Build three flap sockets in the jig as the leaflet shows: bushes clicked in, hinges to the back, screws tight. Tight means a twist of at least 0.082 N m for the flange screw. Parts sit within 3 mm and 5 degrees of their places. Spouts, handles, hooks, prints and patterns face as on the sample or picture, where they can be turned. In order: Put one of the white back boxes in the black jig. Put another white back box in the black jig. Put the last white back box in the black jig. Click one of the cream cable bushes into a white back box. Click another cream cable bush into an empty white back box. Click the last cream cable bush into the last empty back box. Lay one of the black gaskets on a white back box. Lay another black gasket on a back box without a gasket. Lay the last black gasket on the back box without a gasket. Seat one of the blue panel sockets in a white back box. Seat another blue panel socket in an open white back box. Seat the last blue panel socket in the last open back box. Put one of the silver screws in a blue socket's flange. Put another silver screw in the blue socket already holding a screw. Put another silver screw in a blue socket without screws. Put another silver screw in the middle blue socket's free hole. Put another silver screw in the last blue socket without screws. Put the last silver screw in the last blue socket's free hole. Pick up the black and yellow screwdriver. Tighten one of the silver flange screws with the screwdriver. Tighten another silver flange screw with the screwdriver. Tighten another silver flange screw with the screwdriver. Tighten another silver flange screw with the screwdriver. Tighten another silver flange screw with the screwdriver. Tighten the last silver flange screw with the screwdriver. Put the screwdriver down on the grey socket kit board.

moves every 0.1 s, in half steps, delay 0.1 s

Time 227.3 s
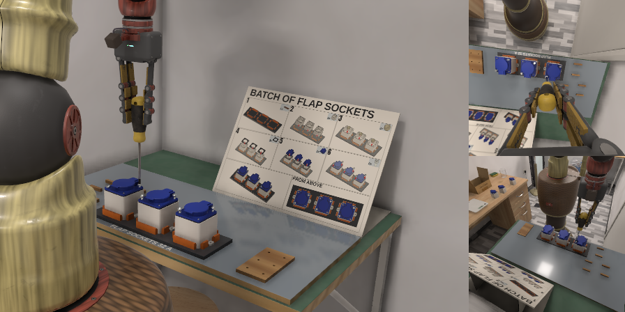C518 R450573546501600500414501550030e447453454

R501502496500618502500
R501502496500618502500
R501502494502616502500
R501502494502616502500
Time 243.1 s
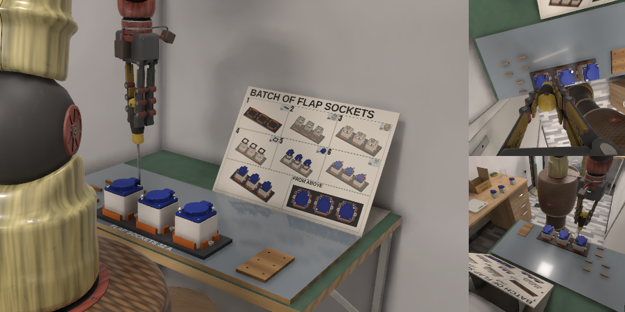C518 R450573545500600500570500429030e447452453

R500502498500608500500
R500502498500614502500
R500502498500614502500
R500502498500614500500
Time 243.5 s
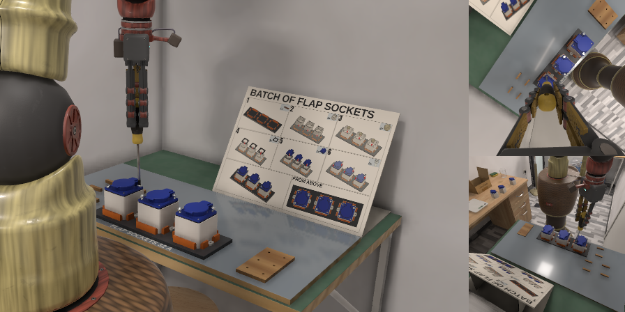C518 R450573546500600500504500400030e447452454

R500502498500614500500
R502502498500614502500
R501502496500614502500
R501502496500614502500
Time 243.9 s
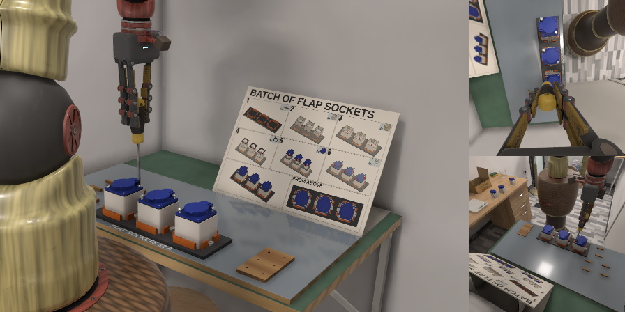C518 R450573546500600500432501426030e447453454

R502502498500614500500
R502502498500614500500
R502502498500614502500
R503502495500614502500
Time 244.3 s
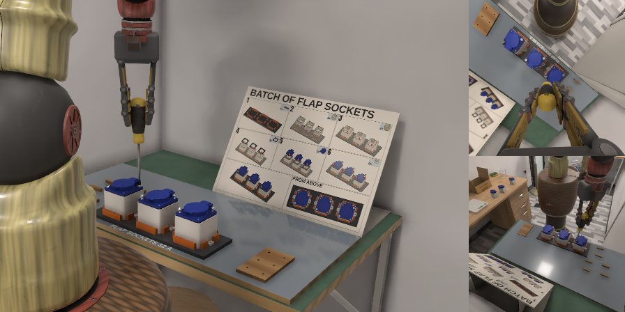C518 R450573546501600500400501496030e447453454

R503502495500614502500
R501502496500614502500
R501502496500614500500
R501502496500614500500
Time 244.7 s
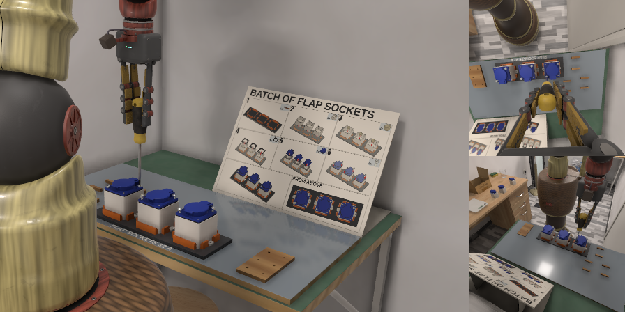C518 R450573546500600500426500568030e447453454

R501502494500614502500
R501502494500616502500
R501502494500616502500
R501502494500616502500
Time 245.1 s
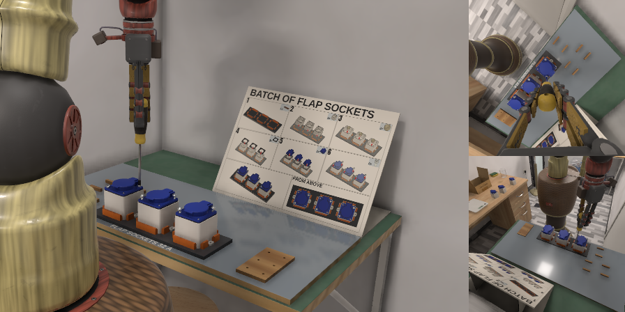C518 R451573546501600500495500600030e447453454

R501502494500616500500
R499502494500616500500
R499502494500616500500
R499502494500610502500
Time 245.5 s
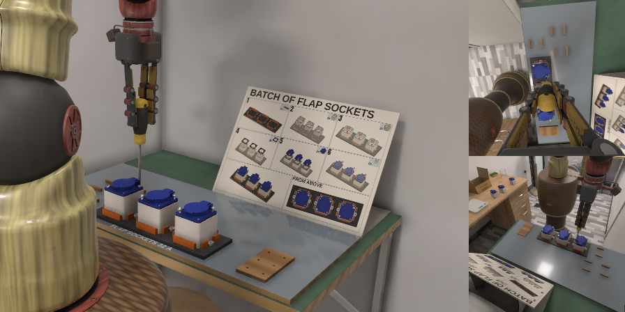C518 R451573546501600500567500574030e447453454

R501502496500574502500
R501502496
R499502496500510500500
hold
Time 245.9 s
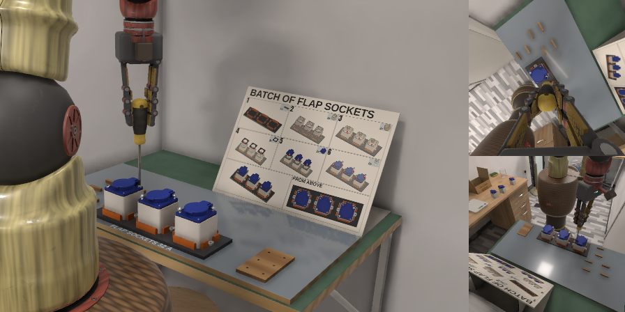C518 R451573545500600500590500543030e447453454

hold
R501502496
R501502496500500502500
R501502496500490502500
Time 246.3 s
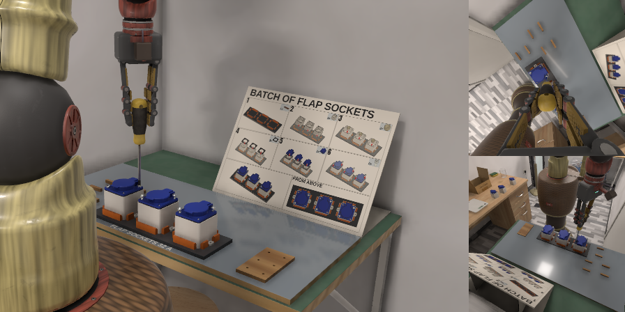C518 R451573545500600500591500542030e447453454

R501494496500486500500
R501482496
R501470487500492500500
R505464474500486500500
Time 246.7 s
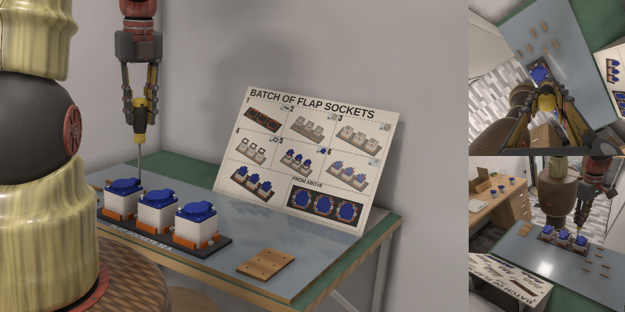C518 R451572545500600500587500548030e447452453

R511468457500476500500
R515470444500470500500
R516476439500466500500
R516480439500466500500
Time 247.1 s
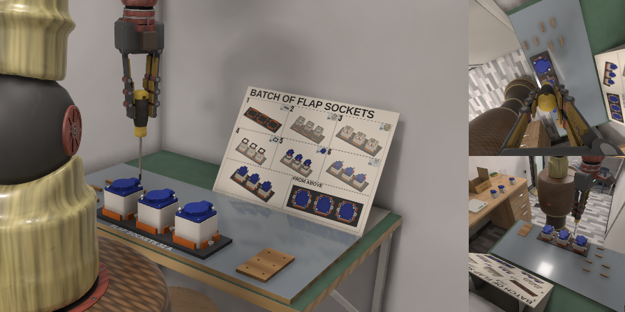C518 R453566537500600500578500563030e448447446

R514484448498472500500
R509488463498482500500
R506492480498466500500
R502494491500432500500
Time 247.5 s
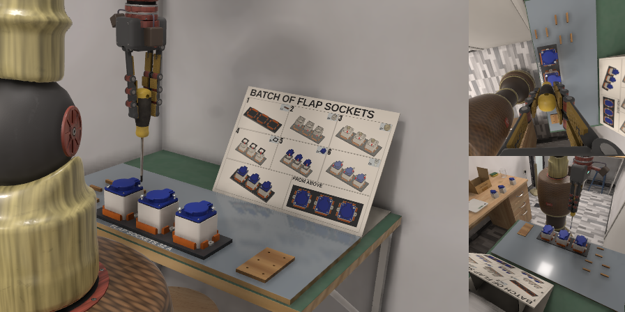C518 R455564528500600500565500576030e448443437

R502496498500402500500
R500496498500392500500
R500496498500392500500
R500494498500392500500
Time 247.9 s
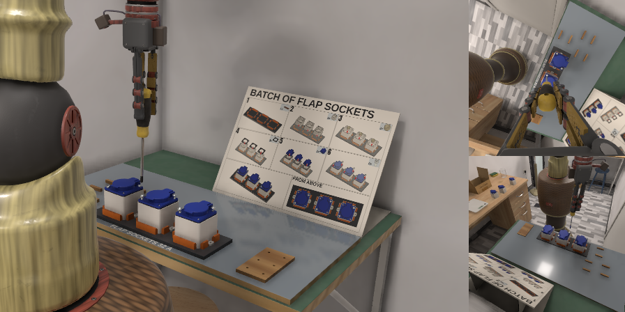C518 R455564528500600500504500600030e448443437

R500496498500390500500
R500496498500390500500
R500496498500390500500
R500496498500390500500
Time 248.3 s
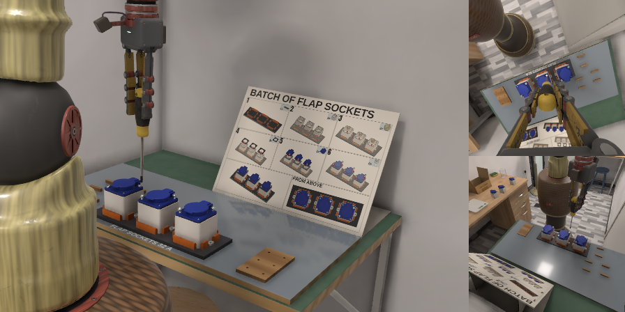C518 R455564528500600500433500574030e448443437

R497496496500390500500
R497496496500392500500
R499496496500392500500
R499496496500390500500
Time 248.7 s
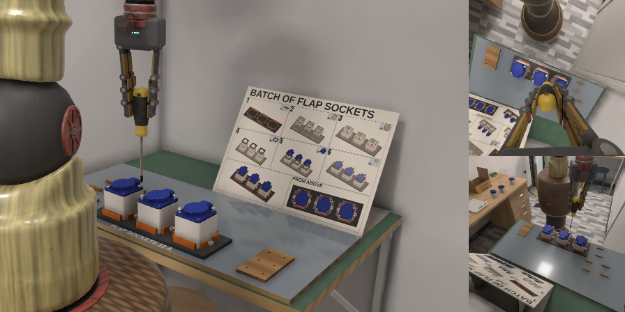C518 R454564528500600500400500507030e448443437

R499496496500390500500
R499496494500390500500
R501496494500390500500
R501496494500390500500
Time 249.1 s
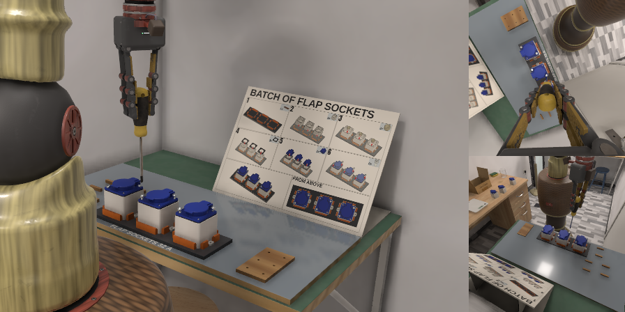C518 R454564528500600500424500436030e448443437

R501496496500392500500
R501496496500392500500
R501496496500390500500
R501496496500390502500
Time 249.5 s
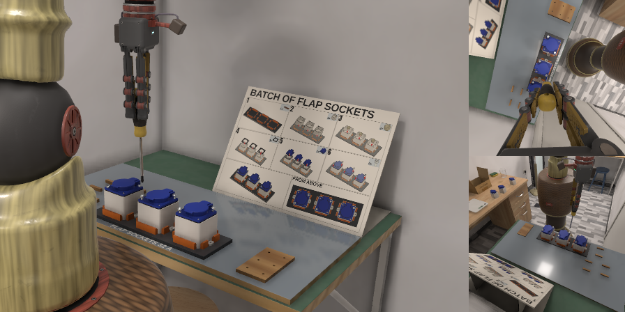C518 R454564528501600500489500401030e448443436

R501496496500414502500
R501496496500454500500
hold
hold
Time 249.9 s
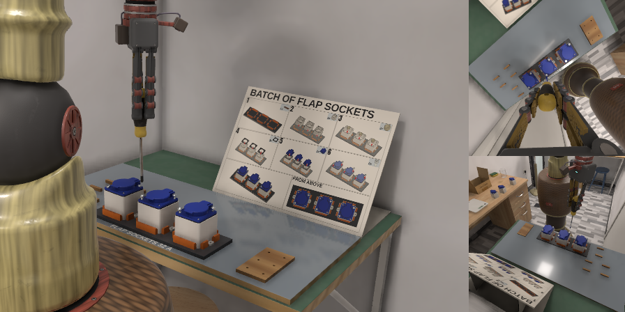C518 R455564527500600500538500408030e448442436

hold
hold
R501496496
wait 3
R501498496500508500500
R502502498500520500500
R502506498500528500500
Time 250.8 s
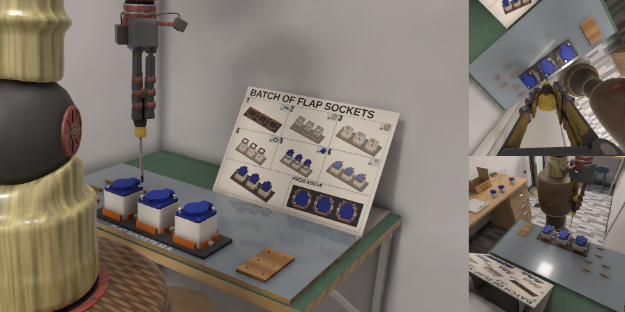C518 R455564527500600500536500407030e448442436

R500508498500532500500
R499508496500534500500
R499508496502536500500
R502508498502536500500
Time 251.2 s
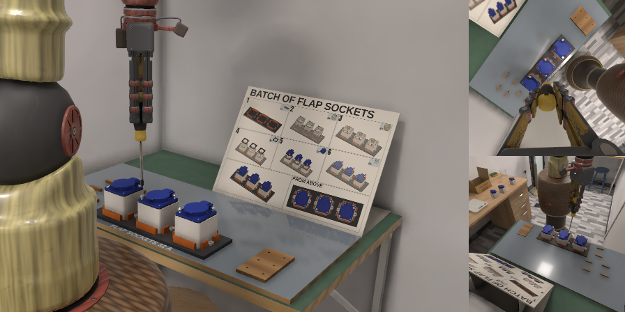C518 R455566527500600499515499401030e448443437

R502508498500536500500
R502508498500536500500
R500508498500536500500
R500506498500532500500
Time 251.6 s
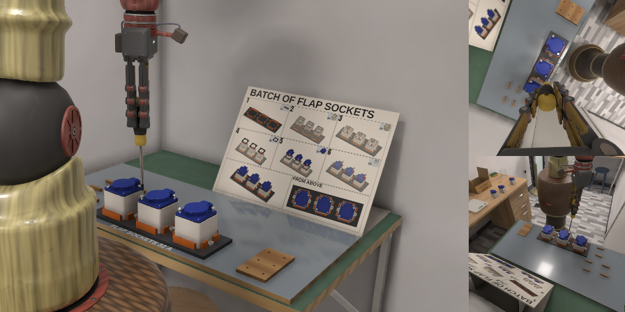C518 R455569527500600500490500401030e448444439

R499506496500528500500
R501508496502520500500
R501510496502516500500
R500506498500544502500
